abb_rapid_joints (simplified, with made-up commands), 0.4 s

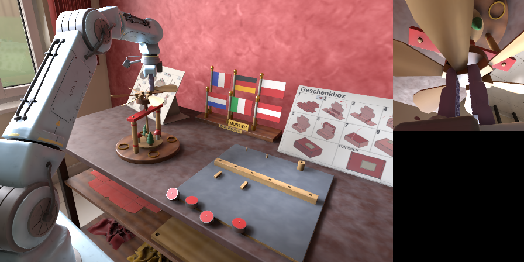R joints -29 40 -10 59 -23 97 36, 625 253 267, 1 0 -100, -71 -71 -1, 11. Torso joints 453. Base. Camera -8 -452 500, 73 55 -41, 61 -79 3
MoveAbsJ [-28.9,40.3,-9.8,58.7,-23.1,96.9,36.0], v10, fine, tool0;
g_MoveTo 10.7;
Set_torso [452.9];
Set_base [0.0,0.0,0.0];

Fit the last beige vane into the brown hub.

MoveAbsJ [-29.1,39.9,-9.8,60.9,-22.1,94.5,37.5], v30, fine, tool0;
g_MoveTo 0.0;
Set_base [0.0,0.1,0.0];
